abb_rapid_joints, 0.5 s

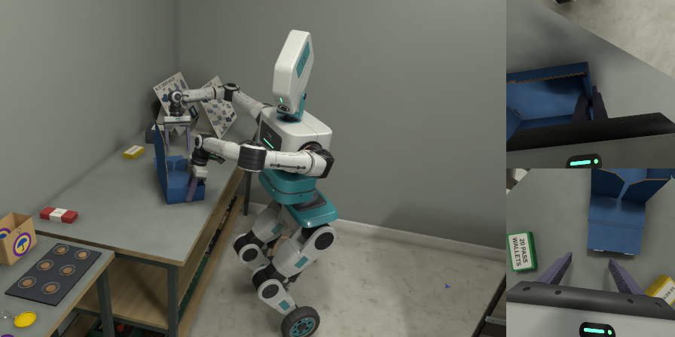R joints 119 76 -120 88 -65 85 -80, 435 -423 850, 1 31 -95, 100 -1 0, 90. L joints 105 12 -106 95 -88 71 -97, 479 -11 824, 22 -7 -97, -1 100 -7, 9. Torso joints 240. Base. Camera 790 1279 1663, -37 -81 -46, -92 37 9
T_ROB_R: MoveAbsJ [119.3,75.6,-120.5,88.0,-65.2,85.0,-80.1], vmax, fine, tool0;
T_ROB_R: g_MoveTo 90.5;
T_ROB_L: MoveAbsJ [105.2,12.5,-105.8,94.9,-88.1,70.8,-97.0], vmax, fine, tool0;
T_ROB_L: g_MoveTo 8.7;
Set_torso [239.6];
Set_base [0.0,0.0,0.0];

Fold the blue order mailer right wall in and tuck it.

T_ROB_R: MoveAbsJ [115.1,74.1,-120.7,87.2,-63.2,80.8,-81.9], vmax, fine, tool0;
T_ROB_L: MoveAbsJ [104.1,12.4,-106.6,94.5,-88.8,69.8,-97.0], vmax, fine, tool0;
T_ROB_L: g_MoveTo 0.0;
Set_base [-0.1,-0.1,0.0];
